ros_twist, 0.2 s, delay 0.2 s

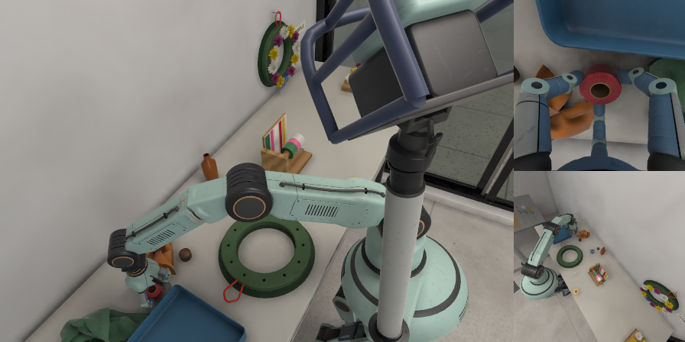R 533 399 878, 8 -4 -100, 43 90 0, 49, tips 0 -31 146, 29 17 146, -28 16 146. Base. Camera -56 589 1805, 43 -57 -69, -84 -53 -9

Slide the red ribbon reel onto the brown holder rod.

twist: {linear: {x: -0.041, y: -0.099, z: 0.161}, angular: {x: 0.30, y: 0.10, z: -0.09}}
gripper: {position: 0.034}
thumb: {thumb_x: 0.000, thumb_y: 0.000, thumb_z: 0.000}
index: {index_x: 0.000, index_y: 0.000, index_z: 0.000}
middle: {middle_x: 0.000, middle_y: 0.000, middle_z: 0.000}
cmd_vel: {linear: {x: 0.000, y: 0.000}, angular: {z: 0.00}}
